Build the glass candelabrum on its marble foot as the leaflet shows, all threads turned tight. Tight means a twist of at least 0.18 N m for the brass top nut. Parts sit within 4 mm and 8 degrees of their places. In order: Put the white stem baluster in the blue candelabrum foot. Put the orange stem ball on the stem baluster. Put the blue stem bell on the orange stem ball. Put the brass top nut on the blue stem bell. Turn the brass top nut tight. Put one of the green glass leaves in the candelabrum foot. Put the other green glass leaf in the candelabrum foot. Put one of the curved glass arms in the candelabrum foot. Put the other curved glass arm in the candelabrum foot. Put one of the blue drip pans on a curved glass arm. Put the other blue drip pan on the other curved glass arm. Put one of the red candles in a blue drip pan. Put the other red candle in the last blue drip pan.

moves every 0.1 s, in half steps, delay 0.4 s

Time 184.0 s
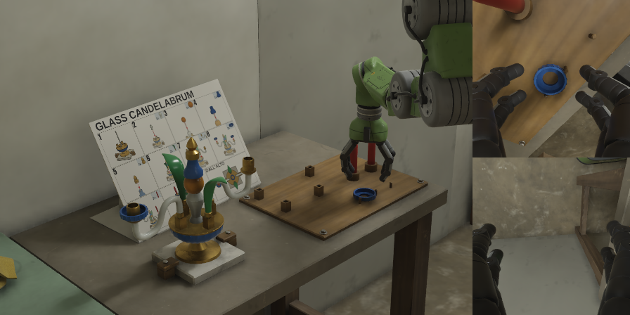C524 R651685764500600500423500436126t518426647i518574647m482574647r482426647e659646691 L575715696500600500596500474065t519541647i518460647m482459646r482541647e587638621

hold
L499514498
L499530498
L499542498
L499546498500500500500
L501538497
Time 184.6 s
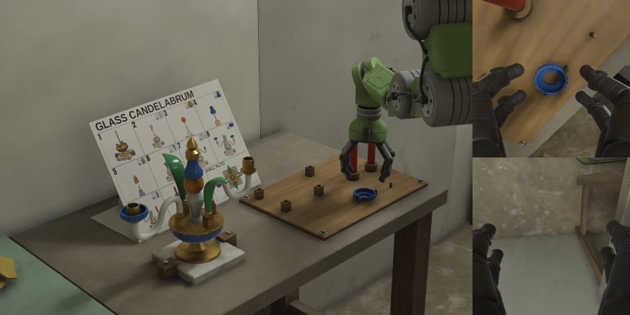C524 R651685764500600500423500436126t518426647i518574647m482574647r482426647e659646691 L575716695500600500596500474065t519541647i518460647m482459646r482541647e587638620

L501524496
L501510496
L499502498
hold
hold
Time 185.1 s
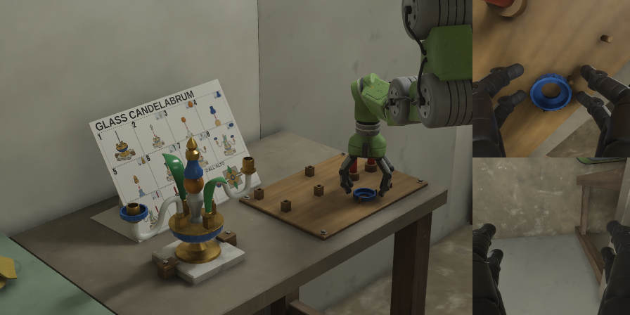C524 R651685764500600500423500436126t518426647i518574647m482574647r482426647e659646691 L575726695500600499597500474065t519541647i518460647m482459646r482541647e586642622

Lm500509500r500490500
hold
hold
Lm500505501r500495500
Lm500508501r500493500
Lm500511500r500490499
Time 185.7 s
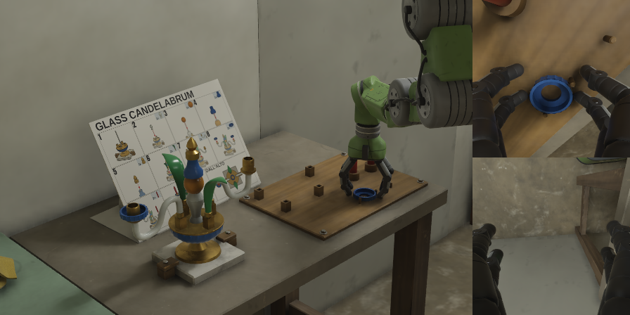C524 R651685764500600500423500436126t518426647i518574647m482574647r482426647e659646691 L575727695500600500597500474065t519541647i518460647m482463646r482536647e586642622

Lm500513498r500488498
Lm500515497r500486497
Lm500514497r500484497
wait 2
L501486497
L499468496
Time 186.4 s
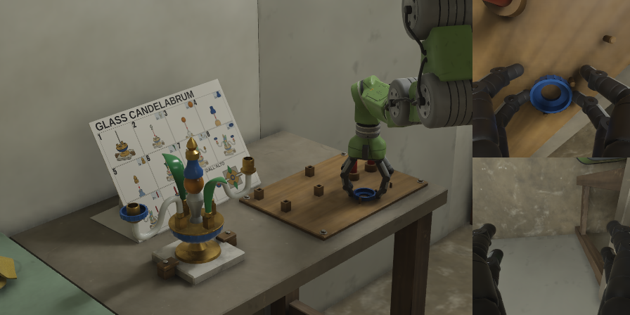C524 R651685764500600500423500436126t518426647i518574647m482574647r482426647e659646691 L575727695500600500596500474065t519541647i518460647m482467648r482533647e586642622

L489448493500498500500
L478434486500494500500
L461424478500490500500
L443422469500486500500
L430426463498482501500
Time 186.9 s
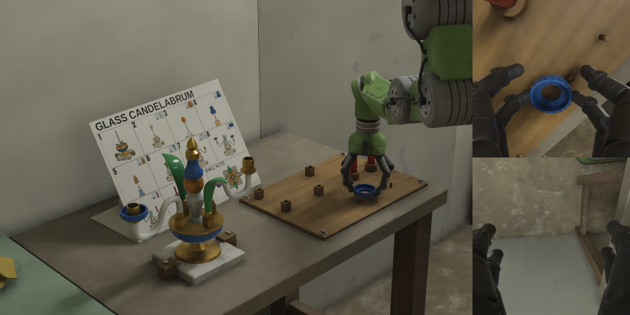C524 R651685764500600499423500436126t518426647i518574647m482574647r482426647e659646691 L574723695500600500597500474065t519541647i518460647m482467648r482533647e586641621

L423430461498480501500
L420434458498480501500
L417438457498480501500
L417442457499480503500
L415444456499478503500
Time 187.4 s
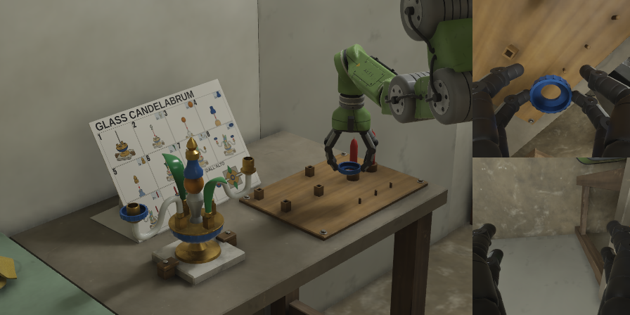C524 R651685764500600499423500436126t518426647i518574647m482574647r482426647e659646691 L561704688500600500599500485065t519541647i518460647m482467648r482533647e586638615

L412448454497478503500
L412450454496478501500
L410452455498478501500
L410456453499478503500
L409460451499478503500
